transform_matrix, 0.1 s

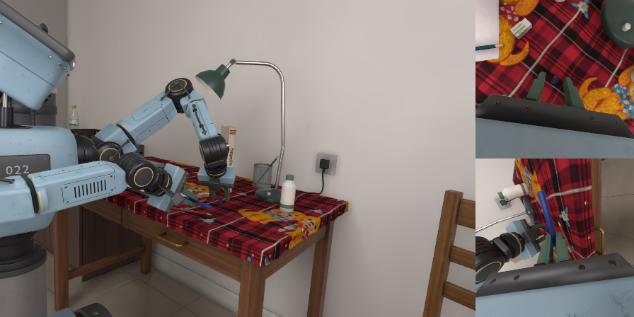R 330 354 71, -11 86 -49, 1 -49 -87, 7. L 262 527 38, -30 48 -82, 84 54 1, 36. Camera 981 -156 319, -68 72 -15, 71 70 7
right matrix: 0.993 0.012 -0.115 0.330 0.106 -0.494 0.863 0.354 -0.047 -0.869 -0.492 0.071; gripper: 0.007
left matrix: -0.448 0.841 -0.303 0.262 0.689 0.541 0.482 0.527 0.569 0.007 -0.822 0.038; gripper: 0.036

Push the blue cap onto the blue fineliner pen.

right matrix: 0.993 0.012 -0.115 0.330 0.106 -0.493 0.863 0.354 -0.046 -0.870 -0.491 0.071; gripper: 0.000
left matrix: -0.450 0.841 -0.301 0.262 0.689 0.541 0.483 0.527 0.569 0.010 -0.823 0.029
